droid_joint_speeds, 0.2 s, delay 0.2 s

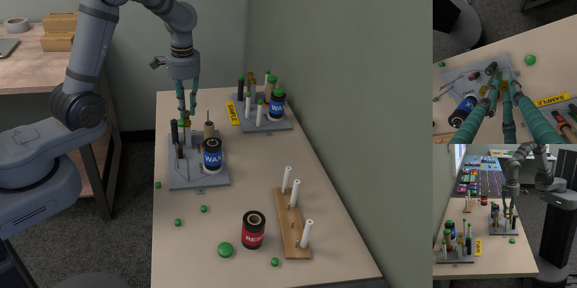R joints 1 -6 21 110 -15 57 0, 549 30 120, 0 0 -100, 17 99 0, 24. Torso joints 711. Base. Camera 11 -723 718, 52 58 -62, 75 -66 0

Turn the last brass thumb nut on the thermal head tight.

[-0.29, 0.44, -0.02, 0.01, -0.01, 0.02, 1.93, 0.89, 0.000, 0.000, 0.000, 0.00]
